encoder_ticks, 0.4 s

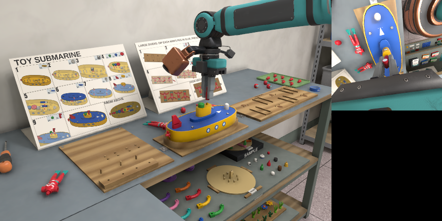R joints 14 2 100 5 83 -87, 648 -121 132, -6 11 -99, -95 30 9, 13. Base. Camera 255 755 460, 50 -78 -38, -84 -54 -1
2204,2073,3184,2110,2987,1062,13,0,0,2048

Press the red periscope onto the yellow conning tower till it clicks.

2203,2073,3184,2111,2986,1064,0,0,0,2048
